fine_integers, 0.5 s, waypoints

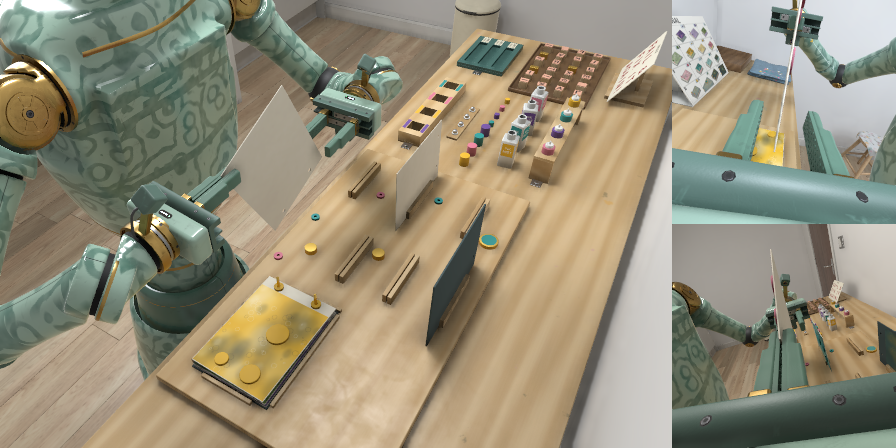R 393 -168 361, 6 100 3, 100 -5 -8, 0. L 395 39 288, 0 -100 -4, -100 0 2, 40. Base. Camera 820 -576 813, -39 61 -69, 86 52 -3
39317,-16801,36065,-12582,-10984,-12085,32,39490,3894,28768,12483,-12301,11742,4048,0,0,0

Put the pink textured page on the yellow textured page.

36921,-21565,27324,-14203,-4219,-11800,16,39159,2585,25806,15986,-15942,8861,4048,-5,-4,5
